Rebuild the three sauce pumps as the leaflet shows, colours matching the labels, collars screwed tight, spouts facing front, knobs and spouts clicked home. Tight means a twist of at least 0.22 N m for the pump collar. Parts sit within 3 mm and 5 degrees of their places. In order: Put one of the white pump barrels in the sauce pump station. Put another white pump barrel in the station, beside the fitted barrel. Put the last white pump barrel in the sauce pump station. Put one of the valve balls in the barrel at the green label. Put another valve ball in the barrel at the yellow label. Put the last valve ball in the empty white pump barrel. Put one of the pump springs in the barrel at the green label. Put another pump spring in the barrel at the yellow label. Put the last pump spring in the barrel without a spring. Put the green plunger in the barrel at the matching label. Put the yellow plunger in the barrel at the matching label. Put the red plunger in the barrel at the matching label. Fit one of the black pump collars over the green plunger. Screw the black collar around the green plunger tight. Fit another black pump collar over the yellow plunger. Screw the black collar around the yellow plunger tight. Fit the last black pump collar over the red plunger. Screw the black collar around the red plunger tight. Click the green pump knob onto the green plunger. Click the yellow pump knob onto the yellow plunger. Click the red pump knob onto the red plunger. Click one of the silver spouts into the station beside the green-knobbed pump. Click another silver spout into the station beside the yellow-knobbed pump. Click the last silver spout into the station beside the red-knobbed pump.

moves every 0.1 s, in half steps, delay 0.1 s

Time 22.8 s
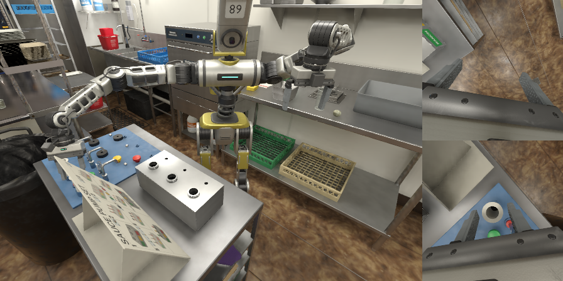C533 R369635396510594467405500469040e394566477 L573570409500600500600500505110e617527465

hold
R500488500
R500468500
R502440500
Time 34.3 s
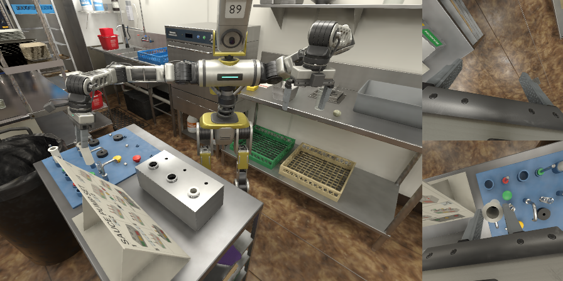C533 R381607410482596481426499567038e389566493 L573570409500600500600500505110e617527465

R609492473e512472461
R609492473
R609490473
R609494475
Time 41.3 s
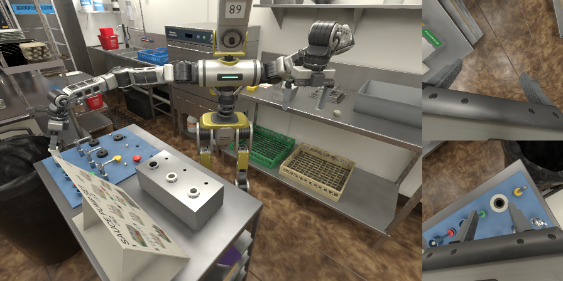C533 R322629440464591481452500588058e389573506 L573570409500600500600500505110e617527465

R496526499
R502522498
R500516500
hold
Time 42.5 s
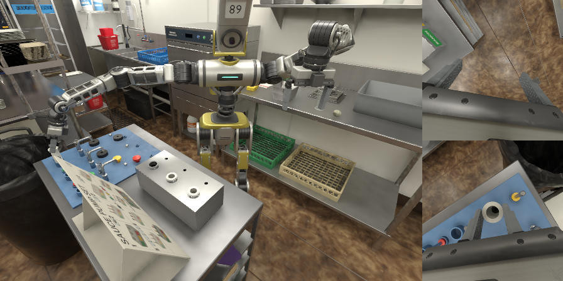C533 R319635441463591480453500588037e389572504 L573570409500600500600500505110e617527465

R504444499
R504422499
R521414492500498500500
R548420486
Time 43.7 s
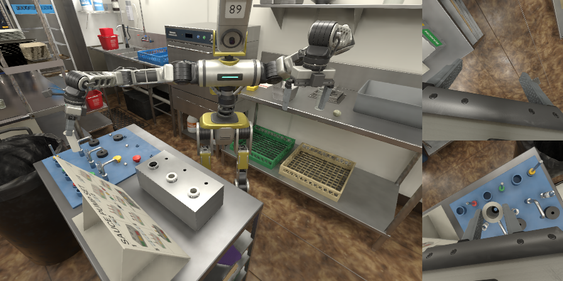C533 R355608432463590477446500584037e389576513 L573570409500600500600500505110e617527465

R607496472500494498500
R605496472500492498500
R605496472502492498500
R604496470502494500500
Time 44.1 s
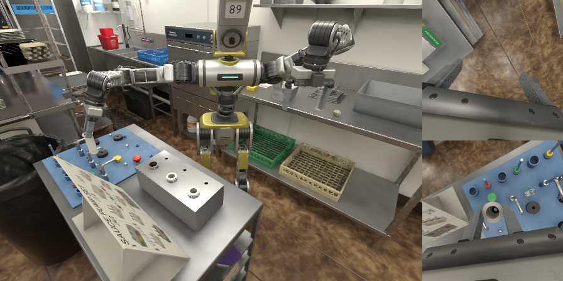C533 R378606426465590476442500582037e389573509 L573570409500600500600500505110e617527465

R605496472500494500500
R603494472500492498500
R603494472500492498500
R603494472500494500500e513466431
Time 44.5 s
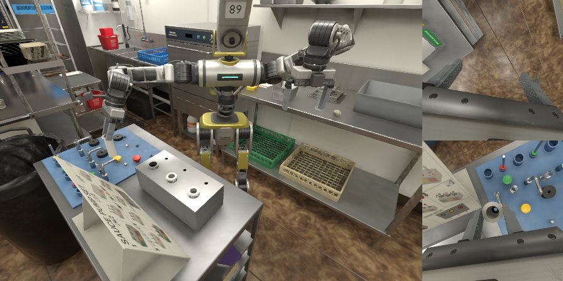C533 R400605420466590474438499579037e389568499 L573570409500600500600500505110e617527465

R603494472500494500500e516458428
R603492472500494500500
R599494475500492498500
R595498476500492498500
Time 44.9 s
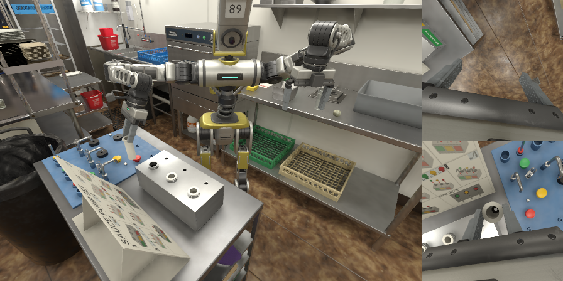C533 R422604414467590473435499576037e392560483 L573570409500600500600500505110e617527465

R578504479
R556512484502496500500
R531514491
R512508498
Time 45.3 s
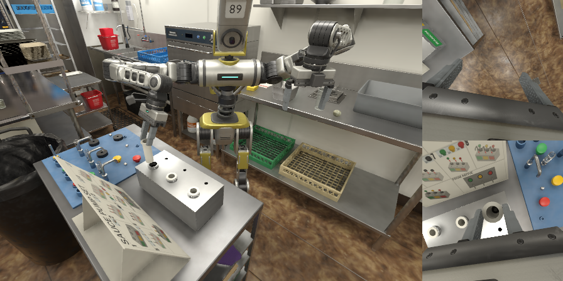C533 R439605410468591472432499573037e399555469 L573570409500600500600500505110e617527465

R502502500
hold
hold
R500508500
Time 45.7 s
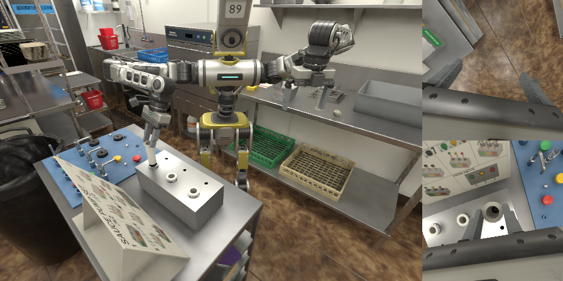C533 R440606409469591472432499573037e400555468 L573570409500600500600500505110e617527465

R500516500
R500518500
R500514500
R500508500
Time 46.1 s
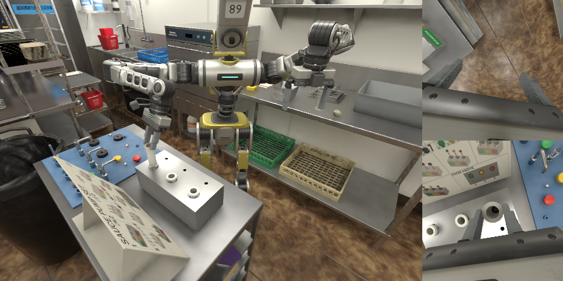C533 R440609409469591472432499573037e400556468 L573570409500600500600500505110e617527465

hold
hold
R500522500
R500546500
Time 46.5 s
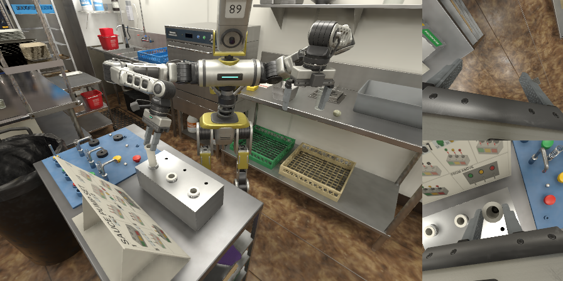C533 R440610409469591472432499573037e400556468 L573570409500600500600500505110e617527465

R500564500e501516494
R500568500e501512494
R500560500
R500546500
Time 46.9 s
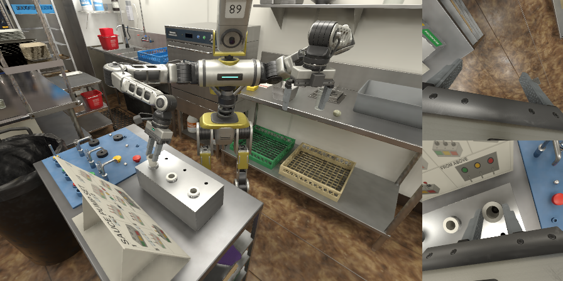C533 R440623409468591472432499573037e400559466 L573570409500600500600500505110e617527465

R500526502
R500508500
R500500500
hold
R500500500500500500513
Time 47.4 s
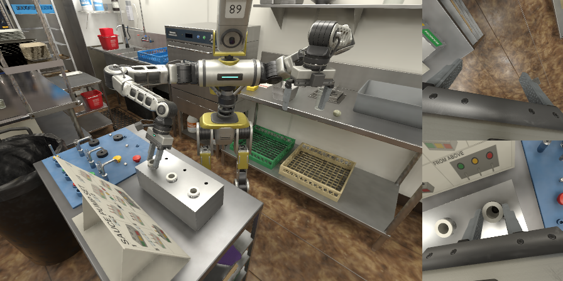C533 R440628409469591472432499573037e400561465 L573570409500600500600500505110e617527465

hold
hold
hold
R498496502
R495478505500500498500
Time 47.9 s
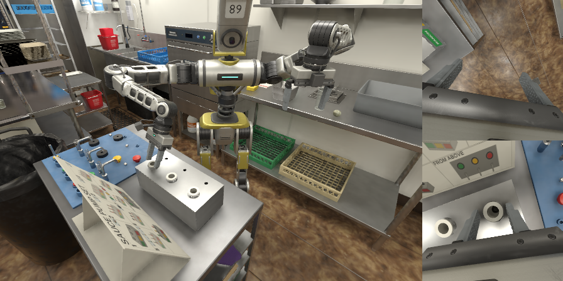C533 R440628409469591472432499573050e400561465 L573570409500600500600500505110e617527465

R486462511503498495500
R460470527509494492500
R435494546512490488500
R422516554516486485500
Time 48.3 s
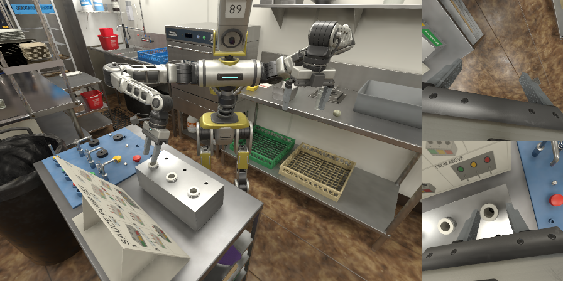C533 R436623412472592474430499571050e396561472 L573570409500600500600500505110e617527465

R420530556517486483500
R422540556518488485500
R426548553516488487500
R428554553516486487500
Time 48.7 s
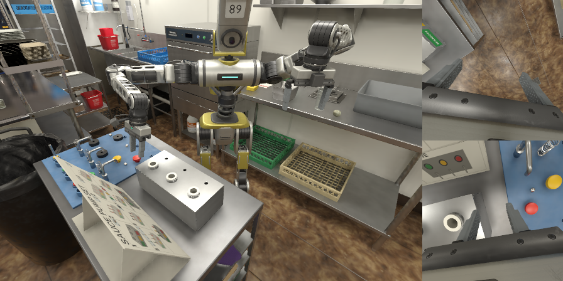C533 R420628424486598483423500564050e389568494 L573570409500600500600500505110e617527465

R430556552516486487500
R431556548516488489500
R436556543515490491500e503512528
R453552534511492494500
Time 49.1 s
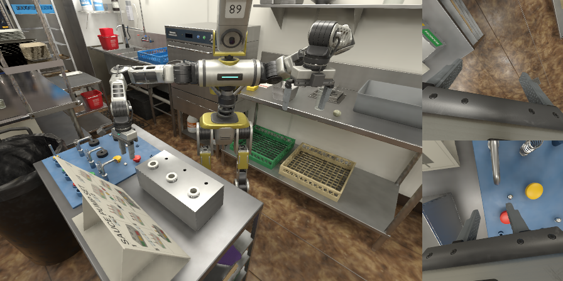C533 R404640435496600494418500557050e389571507 L573570409500600500600500505110e617527465

R469542523507494495500
R484524513
R494508503
hold
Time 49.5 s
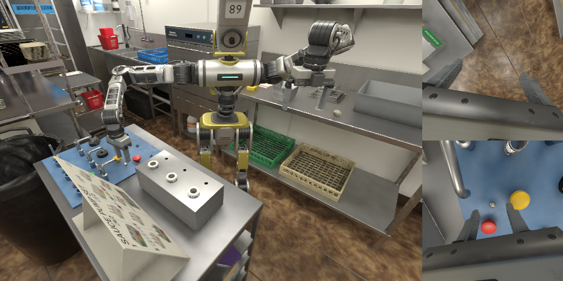C533 R397649440500600500415500553050e389572509 L573570409500600500600500505110e617527465

hold
R502518500500500500482
R502534500
R502538500
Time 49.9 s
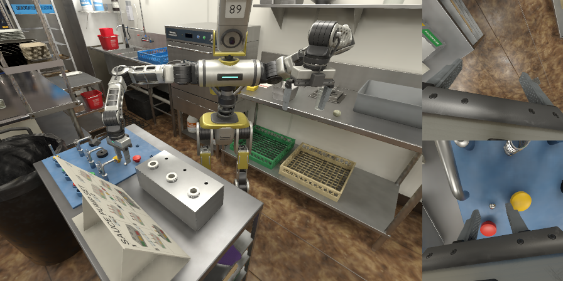C533 R397651440500600500415500553034e389572508 L573570409500600500600500505110e617527465

R500530500
R500518500
hold
hold
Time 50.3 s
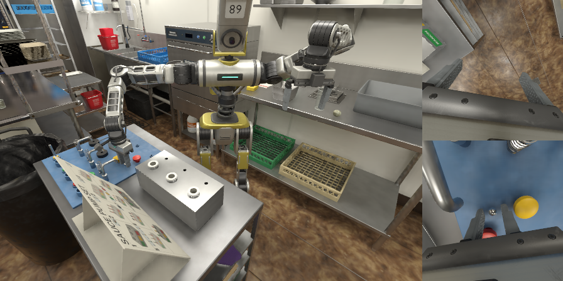C533 R397657440500600500415500553032e389572505 L573570409500600500600500505110e617527465

hold
R500500500500500500468
hold
hold
hold
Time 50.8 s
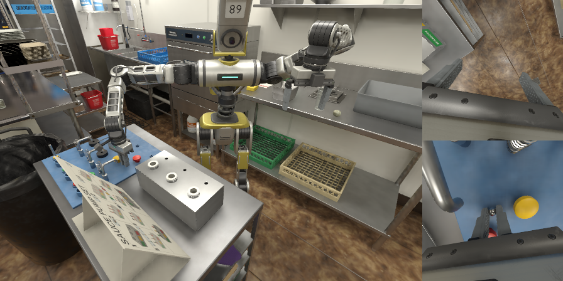C533 R397657440500600500415500553014e389572505 L573570409500600500600500505110e617527465

R504488497
R509468492
R523448482
R543436468
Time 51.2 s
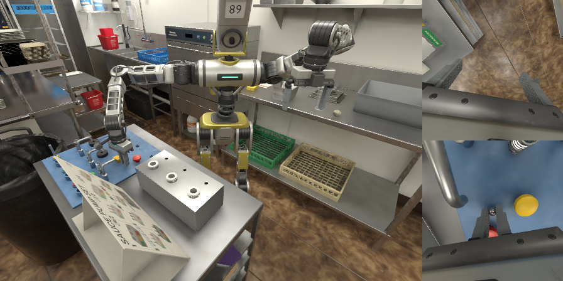C533 R398654439500600500415500553014e389572506 L573570409500600500600500505110e617527465

R559430453
R568432448
R574436445
R573438443
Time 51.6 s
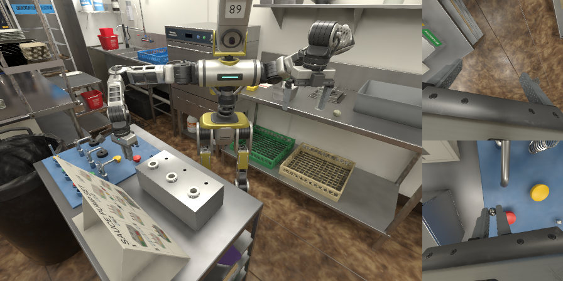C533 R409639431500600500415500553014e389570498 L573570409500600500600500505110e617527465

R575442443
R579448440
R582460435
R586470435e541468408
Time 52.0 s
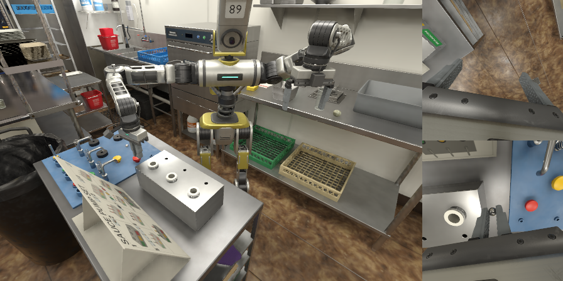C533 R426627418500600500415500553014e392565482 L573570409500600500600500505110e617527465

R588478434
R588480432
R588484432
R588484432
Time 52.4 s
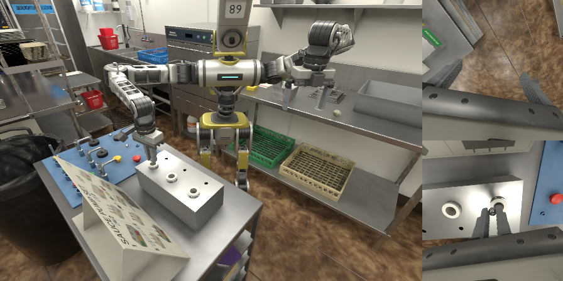C533 R444621404500600501415499553014e403559462 L573570409500600500600500505110e617527465

R588486432500500500500
R588484432
R588486432
R588490432
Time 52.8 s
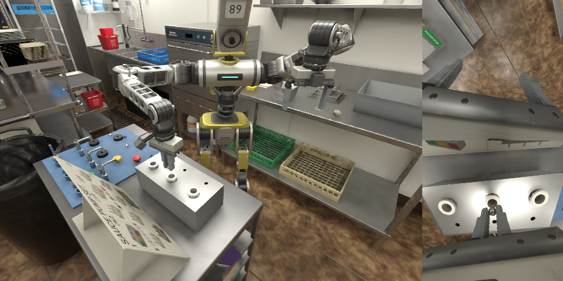C533 R463618390500600501415499553014e419557446 L573570409500600500600500505110e617527465

R581508438
R566538448
R543556464
R517558483
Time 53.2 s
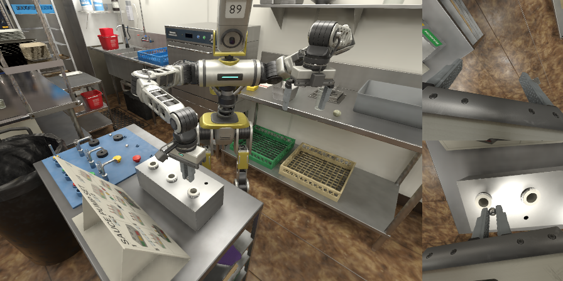C533 R481620377500600501415499553014e439559435 L573570409500600500600500505110e617527465

R503540493
R498518498
hold
hold
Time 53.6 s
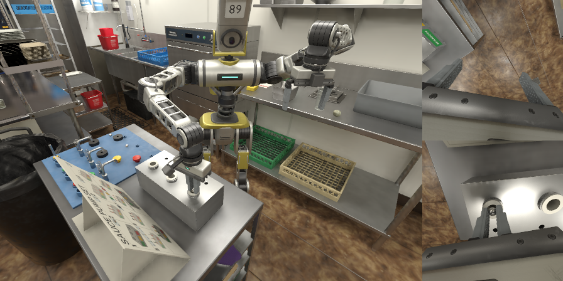C533 R483629374500600500415499553014e443564433 L573570409500600500600500505110e617527465

R500500500
R500500500500500500518
hold
hold
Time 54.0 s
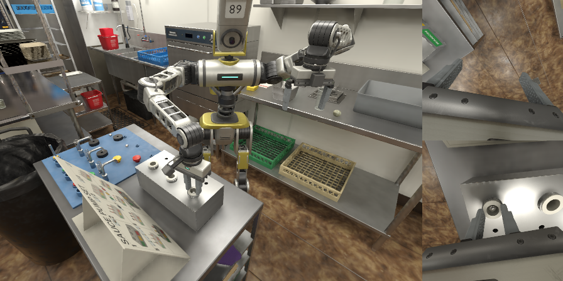C533 R483629374500600500415500553032e443564433 L573570409500600500600500505110e617527465

hold
R495490505
R486472515500502500500e475478510
R469464534e449470521
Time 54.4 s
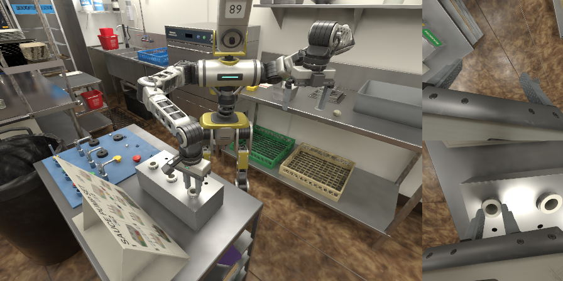C533 R482627375500600500415499553032e442563433 L573570409500600500600500505110e617527465

R449474555500502500500e421474536
R433488570500504500500e405484549
R426498577502504500500e404492557
R426504579502504500500e411496562
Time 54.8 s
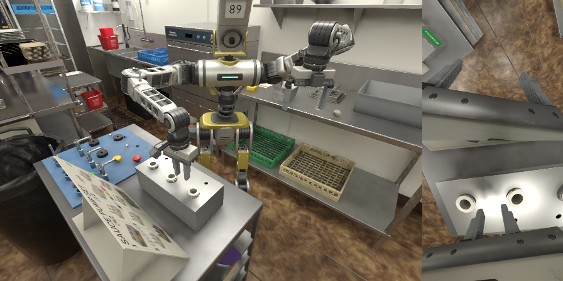C533 R471623387500600500417500555032e427558440 L573570409500600500600500505110e617527465

R426506579502504500500e416498569
R426506579502504500500
R424506580502504500500
R424506580500504502500
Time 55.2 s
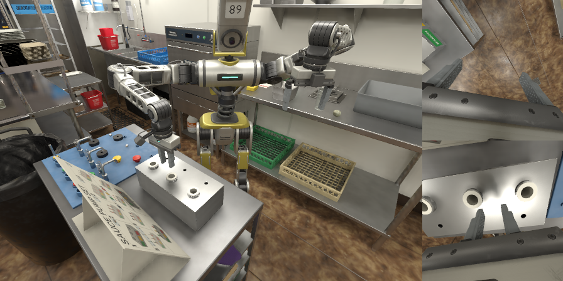C533 R455624404500600500418500558032e409558455 L573570409500600500600500505110e617527465

R426506579500504502500
R426508579
R426512577502504500500
R426518577
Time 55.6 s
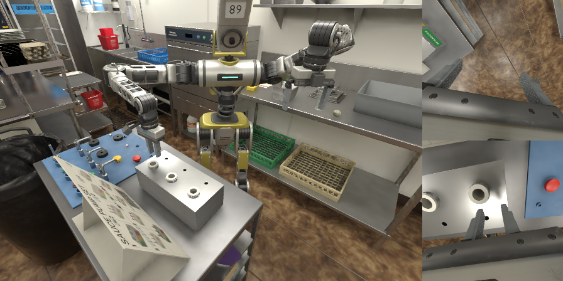C533 R439625421500600500420500560032e395562474 L573570409500600500600500505110e617527465

R428522577502504500500
R430526577502504502500
R430528575500504502500
R428530575500504500500
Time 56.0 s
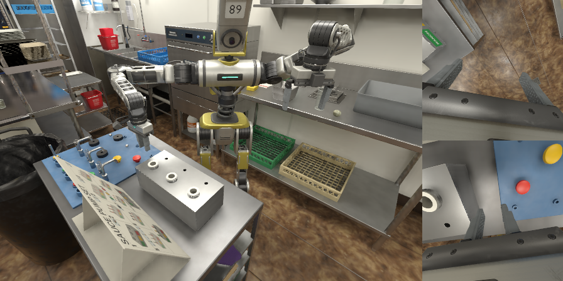C533 R424630437500600500421500562032e389569497 L573570409500600500600500505110e617527465

R428530575500504500500e510532610
R430528575e518528606
R430528575500504502500e525522599
R428530577502504502500e530516592
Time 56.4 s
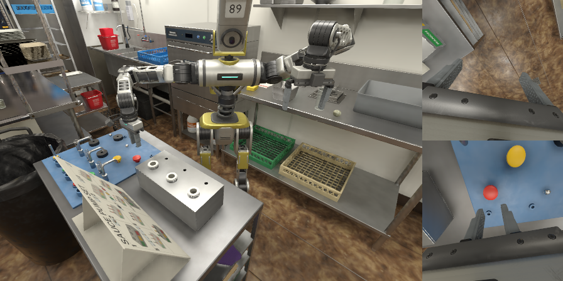C533 R408636453500600500423500564032e391575521 L573570409500600500600500505110e617527465

R430530577502504500500e534514583
R431530573500504500500e535506573
R431530571500504502500e533502563
R442530563e528504546
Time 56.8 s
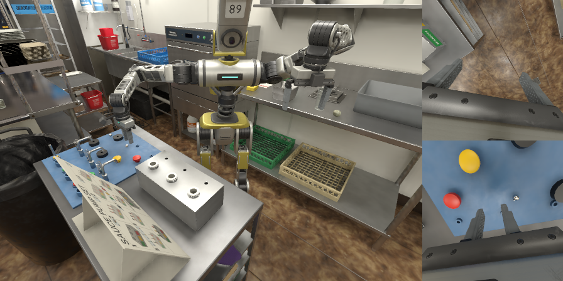C533 R393643470500600500425500566032e398578539 L573570409500600500600500505110e617527465

R459532545500502500500e521506531
R476528526500502500500
R488514510
hold
